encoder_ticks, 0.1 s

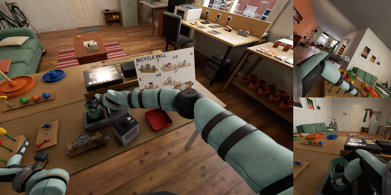R joints 89 9 -88 60 -139 29 -83, 557 226 120, -11 67 -73, 99 17 0, 50, tips 13 8 105, 18 70 105, 3 70 105. L joints -15 16 -11 139 69 98 -68, 329 411 209, 86 51 -9, 47 -83 -29, 81, tips 13 10 103, 18 -89 104, 3 -89 105. Torso joints 226. Base. Head -6 38. Camera 154 -7 591, 68 -8 -72, -10 -99 2
3066,2146,1047,2734,466,2375,1099,50,13,8,105,18,70,105,3,70,105,1874,2234,1919,3631,2831,3167,1272,81,13,10,103,18,-89,104,3,-89,105,226,0,0,2048,1980,2480

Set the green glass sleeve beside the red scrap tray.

3066,2146,1047,2735,466,2375,1099,33,14,26,103,18,58,104,3,63,104,1873,2234,1919,3631,2831,3167,1272,81,13,10,103,18,-89,104,3,-89,105,226,0,0,2048,1980,2480
